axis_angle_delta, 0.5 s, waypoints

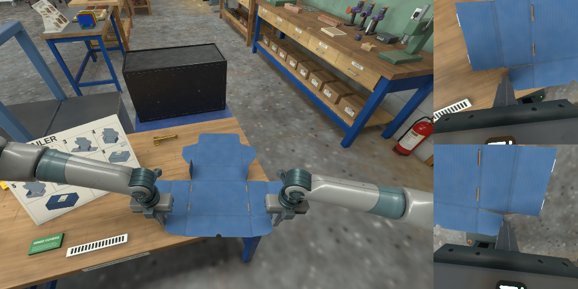R 448 -219 25, 0 4 -100, -1 -100 -4, 0. L 451 204 26, 0 -4 -100, 0 -100 4, 0. Base. Head 0 46. Camera 137 0 768, 69 0 -72, 0 -100 0

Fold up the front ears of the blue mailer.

right position: 0.0 2.7 4.5; rotation: 1.00 0.02 0.00 8.3
left position: 0.0 -2.6 4.5; rotation: -1.00 0.01 0.01 8.3
base: 0.0 0.0 0.0
